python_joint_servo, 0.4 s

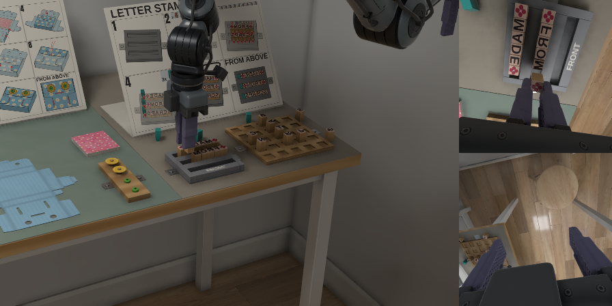R joints 44 -14 -15 63 1 -109 19, 617 -31 317, 0 0 -100, 0 -100 0, 94. L joints 47 54 -121 123 -35 -53 -42, 133 232 71, 0 0 -100, 0 -100 0, 15. Torso joints 772. Base. Camera -544 -1035 794, 47 75 -46, 86 -50 5
right.servo_j([0.763, -0.250, -0.263, 1.102, 0.022, -1.896, 0.340])
right.gripper.move(0.094)
left.servo_j([0.826, 0.944, -2.111, 2.141, -0.608, -0.917, -0.735])
left.gripper.move(0.015)
torso.move(0.772)
base.move(0.000, 0.000, 0.000)

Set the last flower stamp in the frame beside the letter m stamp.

left.servo_j([0.813, 0.930, -2.117, 2.101, -0.567, -0.901, -0.769])
left.gripper.move(0.008)
